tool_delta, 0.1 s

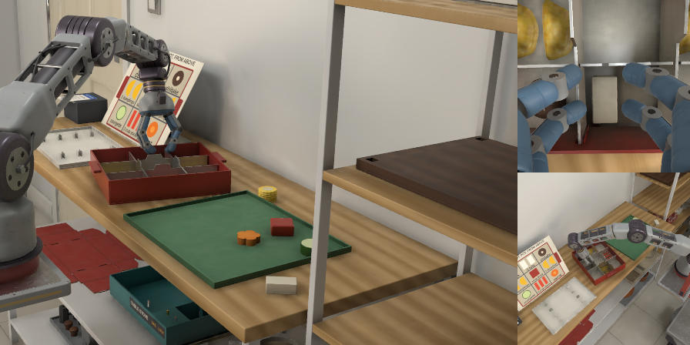R -242 585 1941, 13 94 -32, -93 1 -37, 34, tips 18 -26 146, 18 24 146, -18 25 146, -18 -25 146. Base. Camera 657, 1 31 95, 100 -4 0

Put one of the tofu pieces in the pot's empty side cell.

R500500500500500500507t500497500i500504500m500503500r500497500 B500500500
